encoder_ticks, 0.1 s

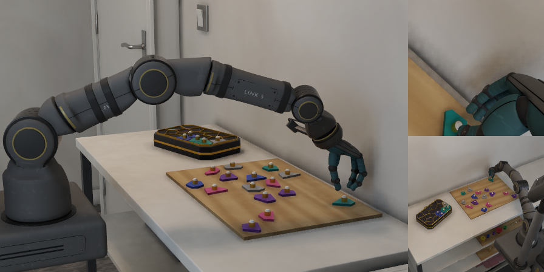R joints 17 58 1 49 12 37 -20, 689 -153 51, 0 0 -100, 100 -7 0, 17, tips 13 25 105, 17 54 105, 3 55 105. Torso joints 465. Base. Camera -123 -1334 513, 37 90 -24, 92 -38 -1
2245,2706,2056,2607,2186,2474,1817,17,13,25,105,17,54,105,3,55,105,465,0,0,2048

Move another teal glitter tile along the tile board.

2242,2701,2054,2616,2184,2467,1819,18,13,25,105,17,54,105,3,55,105,465,0,0,2048
